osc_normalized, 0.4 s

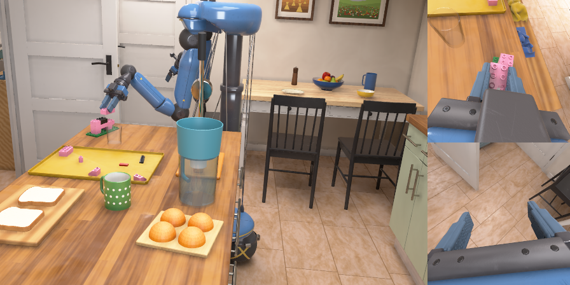R 311 -540 100, 43 -60 -67, -54 -77 34, 94. L 418 469 114, 25 73 -64, 94 -33 0, 30. Base. Camera -237 2289 599, 8 -95 -32, -99 -10 5

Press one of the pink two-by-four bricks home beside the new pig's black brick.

[0.000, 0.000, 0.000, 0.000, 0.000, 0.000, -1.00, 0.028, -0.211, -0.090, 0.001, -0.001, -0.011, 1.00, 0.000, 0.000, 0.000]
